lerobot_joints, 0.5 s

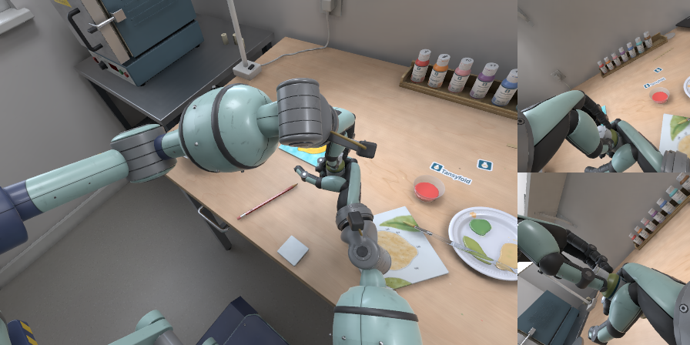R joints 25 16 -35 87 91 -19 27, 603 43 891, 4 100 1, 100 -4 0, 7, tips 15 7 124, 19 29 89, 5 30 76, -8 26 71. L joints 65 7 -60 91 24 -106 70, 600 -15 934, 1 0 -100, -98 -22 -1, 17, tips 16 -30 124, 24 -59 125, 5 -64 125, -11 -43 56. Torso joints 358. Camera 296 -185 1354, 36 51 -78, 65 -74 -18
{"right_j1.pos": 25.3, "right_j2.pos": 15.9, "right_j3.pos": -34.9, "right_j4.pos": 87.5, "right_j5.pos": 91.5, "right_j6.pos": -19.5, "right_j7.pos": 26.8, "right_grip.pos": 8, "right_thumb_x.pos": 14.7, "right_thumb_y.pos": 7.4, "right_thumb_z.pos": 124.4, "right_index_x.pos": 18.9, "right_index_y.pos": 29.4, "right_index_z.pos": 89.1, "right_middle_x.pos": 5.1, "right_middle_y.pos": 30.0, "right_middle_z.pos": 76.1, "right_ring_x.pos": -8.4, "right_ring_y.pos": 26.2, "right_ring_z.pos": 71.4, "left_j1.pos": 64.8, "left_j2.pos": 7.2, "left_j3.pos": -59.8, "left_j4.pos": 91.4, "left_j5.pos": 23.6, "left_j6.pos": -105.5, "left_j7.pos": 70.0, "left_grip.pos": 17, "left_thumb_x.pos": 16.1, "left_thumb_y.pos": -30.1, "left_thumb_z.pos": 124.3, "left_index_x.pos": 23.8, "left_index_y.pos": -59.4, "left_index_z.pos": 125.4, "left_middle_x.pos": 5.5, "left_middle_y.pos": -63.9, "left_middle_z.pos": 125.1, "left_ring_x.pos": -10.7, "left_ring_y.pos": -42.8, "left_ring_z.pos": 55.9, "t1.pos": 358.1}

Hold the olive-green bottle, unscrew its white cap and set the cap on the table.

{"right_j1.pos": 25.4, "right_j2.pos": 16.1, "right_j3.pos": -34.9, "right_j4.pos": 87.5, "right_j5.pos": 91.3, "right_j6.pos": -19.4, "right_j7.pos": 27.1, "right_grip.pos": 12, "right_thumb_x.pos": 14.6, "right_thumb_y.pos": 7.4, "right_thumb_z.pos": 124.4, "right_index_x.pos": 18.9, "right_index_y.pos": 32.6, "right_index_z.pos": 74.7, "right_middle_x.pos": 6.7, "right_middle_y.pos": 36.4, "right_middle_z.pos": 67.7, "right_ring_x.pos": -9.4, "right_ring_y.pos": 33.0, "right_ring_z.pos": 62.1, "left_j1.pos": 64.8, "left_j2.pos": 7.2, "left_j3.pos": -59.8, "left_j4.pos": 91.5, "left_j5.pos": 23.5, "left_j6.pos": -105.6, "left_j7.pos": 70.0, "left_grip.pos": 1, "left_thumb_x.pos": 17.1, "left_thumb_y.pos": -56.4, "left_thumb_z.pos": 115.2, "left_index_x.pos": 21.7, "left_index_y.pos": -45.9, "left_index_z.pos": 120.5, "left_middle_x.pos": 5.5, "left_middle_y.pos": -50.1, "left_middle_z.pos": 119.2, "left_ring_x.pos": -10.5, "left_ring_y.pos": -42.5, "left_ring_z.pos": 55.6, "t1.pos": 358.2}
